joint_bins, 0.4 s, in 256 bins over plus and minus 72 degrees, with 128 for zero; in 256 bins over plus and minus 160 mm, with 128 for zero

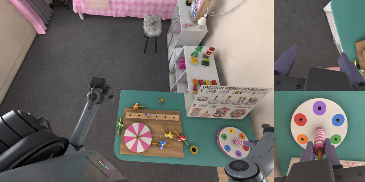R joints 49 15 25 34 61 -79 43, 553 -548 144, -1 -1 -100, -74 67 0, 27. L joints -19 -3 17 120 13 -101 -30, 296 356 114, 0 0 -100, 0 -100 0, 94. Torso joints 594. Base. Head 35 69. Camera 206 32 881, 30 21 -93, 58 -82 0

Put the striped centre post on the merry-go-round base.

135 127 140 120 136 142 168 105 128 128 128 128 128 128 128 255 128 128 128 128 128 128
